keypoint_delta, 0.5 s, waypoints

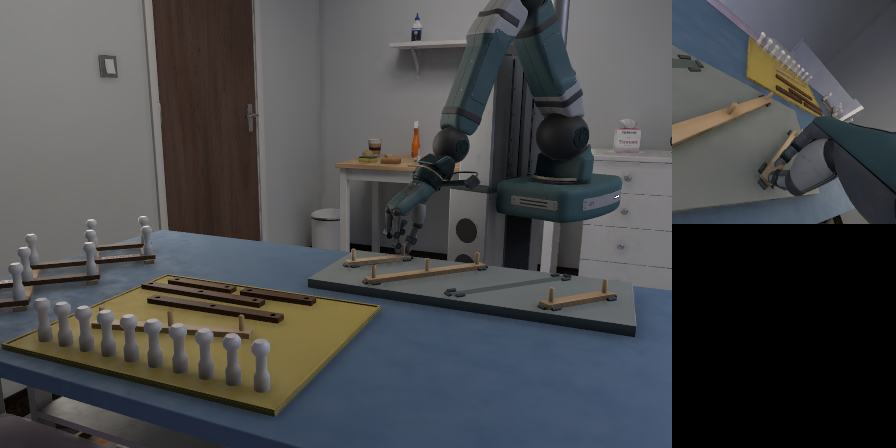R 132 303 1129, -7 100 0, -86 -6 -50, 0, tips 15 35 124, 17 54 125, 7 44 69. Base. Camera 1127, 0 22 98, 100 1 0

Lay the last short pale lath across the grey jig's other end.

R500500500506501504493500496t500494500i499506500m500500500
